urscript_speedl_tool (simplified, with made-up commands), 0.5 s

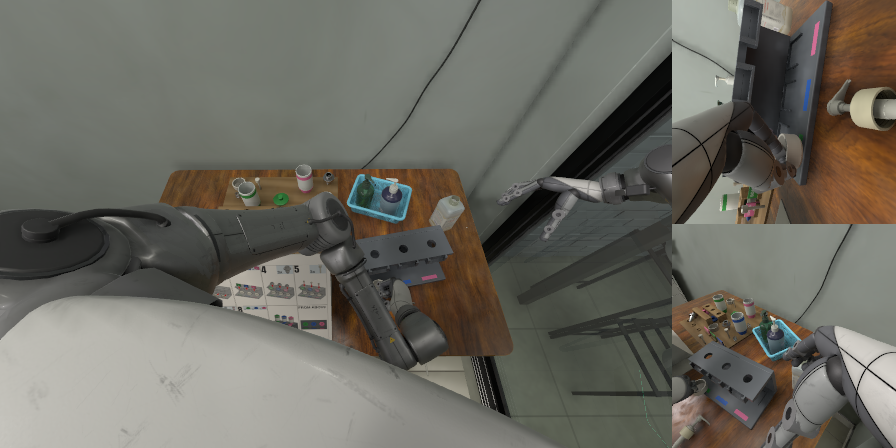R 450 547 356, -48 82 -32, -43 10 90, 104, tips 9 -10 133, 25 112 135, 6 113 135, -11 113 131. L 121 795 241, -57 79 23, -32 4 -95, 0, tips 18 -47 133, 18 -58 135, 7 -49 68, -11 -46 60. Base. Head 22 58. Camera 847, 0 85 53, 100 0 0

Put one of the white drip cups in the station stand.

right: speedl(in_tool([0.000, 0.000, 0.000, 0.00, 0.00, 0.00]), a=5)
right: rq_move(0)
right: set_thumb([0.000, 0.000, 0.000])
right: set_index([0.000, 0.000, 0.000])
right: set_middle([0.000, 0.000, 0.000])
right: set_ring([0.000, 0.000, 0.000])
left: speedl(in_tool([0.001, -0.015, 0.022, 0.00, 0.00, 0.00]), a=5)
left: rq_move(255)
left: set_thumb([0.000, 0.000, 0.000])
left: set_index([0.000, 0.000, 0.000])
left: set_middle([0.000, 0.000, 0.000])
left: set_ring([0.000, 0.000, 0.000])
set_base([0.000, 0.000, 0.000])
set_head([0.00, 0.00])
